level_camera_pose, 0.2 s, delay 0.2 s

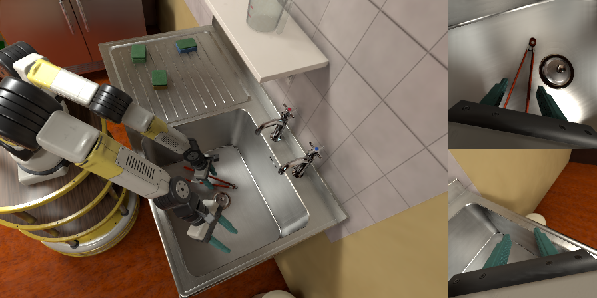R 113 832 179, 65 71 -28, -39 0 -92, 50. L 82 1171 528, 42 90 -9, -20 -1 -98, 62. Camera 1201, 10 85 51, 99 -12 0
R528708295565571472461500408050 L520793382542590491480499402062

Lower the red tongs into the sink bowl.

R528708295565571473462500408050 L519772382
